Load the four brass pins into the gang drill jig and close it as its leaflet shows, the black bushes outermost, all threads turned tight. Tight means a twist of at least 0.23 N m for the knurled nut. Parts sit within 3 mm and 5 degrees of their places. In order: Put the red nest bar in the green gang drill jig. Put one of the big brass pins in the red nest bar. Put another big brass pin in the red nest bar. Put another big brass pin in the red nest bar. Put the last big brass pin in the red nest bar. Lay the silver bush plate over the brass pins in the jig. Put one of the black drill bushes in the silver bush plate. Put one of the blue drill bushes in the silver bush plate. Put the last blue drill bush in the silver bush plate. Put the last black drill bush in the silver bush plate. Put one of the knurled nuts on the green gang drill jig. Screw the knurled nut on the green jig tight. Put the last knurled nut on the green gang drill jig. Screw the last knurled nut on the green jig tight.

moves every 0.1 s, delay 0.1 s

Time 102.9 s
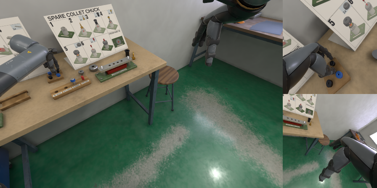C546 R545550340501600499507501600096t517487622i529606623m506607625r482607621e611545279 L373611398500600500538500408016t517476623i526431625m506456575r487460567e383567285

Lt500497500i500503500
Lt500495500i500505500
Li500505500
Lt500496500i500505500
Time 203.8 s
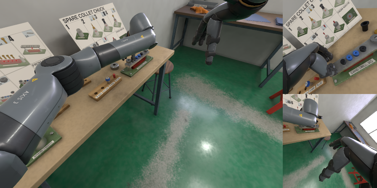C546 R544549340500600499506501600096t517487622i529606623m506607625r482607621e611544279 L476596402500600501582500442038t520485624i526430624m506430624r487460566e435558317

L520500486
L529501510e536493503
L529501528e556482502
R503501500e501500499 L516500530e547485499
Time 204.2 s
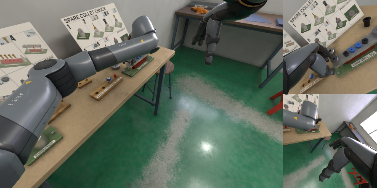C546 R544550341501600499506501600096t517487622i529606623m506607625r482607621e611544279 L483597401500600500582500443034t516477623i526425625m506429624r487460567e447556317

R503501500 L494499525t500500501e523491498
R502500499 L479500508e486499502
R498498499 L475498487e453502502
R496499499 L474500473
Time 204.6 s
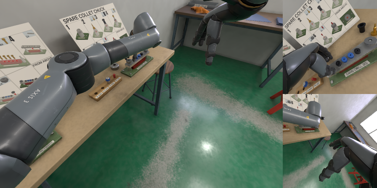C546 R545550340500600499507501600096t517487622i529606623m506607625r482607621e610544278 L480596408499600500582500442031t516477624i526429624m506429624r487460567e449553317

R497499500 L486500471t496497499
L507500476t496492498
R499500501 L524501493t499497499
R502501501 L530501517
